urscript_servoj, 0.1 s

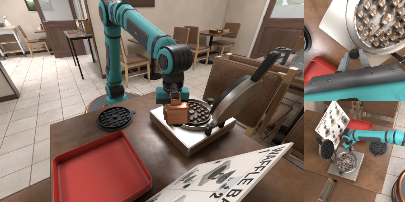R joints -2 16 91 0 73 35, 812 31 852, 0 0 -100, 53 84 0, 28. Camera 1151 -236 1200, -74 40 -54, 49 87 -2
servoj([-0.0409, 0.2869, 1.5817, -0.0007, 1.2717, 0.6055])
rq_move(190)

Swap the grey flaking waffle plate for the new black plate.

servoj([-0.0419, 0.2871, 1.5820, -0.0020, 1.2718, 0.2621])
rq_move(208)
